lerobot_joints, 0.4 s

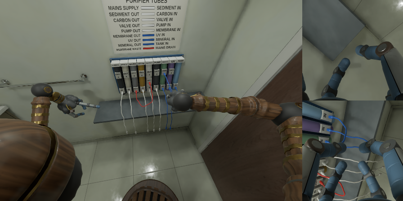R joints 32 85 -92 133 37 -98 -69, 653 -19 1092, 74 2 -67, -65 26 -71, 44, tips 0 -32 179, 31 0 179, 0 32 179, -32 0 179. L joints 99 44 -55 111 61 -112 6, 470 671 978, 33 -13 -94, -91 -32 -27, 24, tips 0 22 179, 146 0 158, 0 -22 179, -146 0 157. Torso joints 338. Base. Head 15 44. Camera 115 24 1586, 69 19 -70, 26 -97 0
{"right_j1.pos": 31.8, "right_j2.pos": 84.8, "right_j3.pos": -92.2, "right_j4.pos": 133.1, "right_j5.pos": 36.8, "right_j6.pos": -98.4, "right_j7.pos": -68.5, "right_grip.pos": 22, "right_thumb_x.pos": 0.0, "right_thumb_y.pos": -31.7, "right_thumb_z.pos": 178.9, "right_index_x.pos": 31.3, "right_index_y.pos": 0.3, "right_index_z.pos": 178.7, "right_middle_x.pos": -0.3, "right_middle_y.pos": 31.8, "right_middle_z.pos": 178.6, "right_ring_x.pos": -32.1, "right_ring_y.pos": 0.0, "right_ring_z.pos": 178.6, "left_j1.pos": 98.9, "left_j2.pos": 43.6, "left_j3.pos": -55.2, "left_j4.pos": 111.3, "left_j5.pos": 61.1, "left_j6.pos": -112.3, "left_j7.pos": 5.9, "left_grip.pos": 12, "left_thumb_x.pos": 0.0, "left_thumb_y.pos": 21.9, "left_thumb_z.pos": 178.6, "left_index_x.pos": 145.7, "left_index_y.pos": -0.2, "left_index_z.pos": 157.9, "left_middle_x.pos": -0.2, "left_middle_y.pos": -22.0, "left_middle_z.pos": 178.9, "left_ring_x.pos": -146.0, "left_ring_y.pos": -0.1, "left_ring_z.pos": 157.5, "t1.pos": 337.7, "forward.pos": 0.0, "left.pos": 0.0, "turn_left.pos": 0.0, "pan.pos": 15.1, "tilt.pos": 43.9}

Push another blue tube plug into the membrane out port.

{"right_j1.pos": 36.5, "right_j2.pos": 69.6, "right_j3.pos": -95.0, "right_j4.pos": 129.2, "right_j5.pos": 32.9, "right_j6.pos": -97.6, "right_j7.pos": -49.5, "right_grip.pos": 22, "right_thumb_x.pos": 0.0, "right_thumb_y.pos": -31.3, "right_thumb_z.pos": 178.9, "right_index_x.pos": 31.4, "right_index_y.pos": 0.3, "right_index_z.pos": 178.7, "right_middle_x.pos": -0.3, "right_middle_y.pos": 31.9, "right_middle_z.pos": 178.6, "right_ring_x.pos": -32.2, "right_ring_y.pos": 0.0, "right_ring_z.pos": 178.6, "left_j1.pos": 99.0, "left_j2.pos": 43.5, "left_j3.pos": -55.3, "left_j4.pos": 111.4, "left_j5.pos": 61.1, "left_j6.pos": -112.3, "left_j7.pos": 5.9, "left_grip.pos": 12, "left_thumb_x.pos": 0.0, "left_thumb_y.pos": 22.2, "left_thumb_z.pos": 178.6, "left_index_x.pos": 145.3, "left_index_y.pos": -0.2, "left_index_z.pos": 158.0, "left_middle_x.pos": -0.2, "left_middle_y.pos": -22.7, "left_middle_z.pos": 178.6, "left_ring_x.pos": -145.2, "left_ring_y.pos": -0.2, "left_ring_z.pos": 157.7, "t1.pos": 337.9, "forward.pos": 0.0, "left.pos": 0.0, "turn_left.pos": 0.0, "pan.pos": 15.0, "tilt.pos": 43.9}
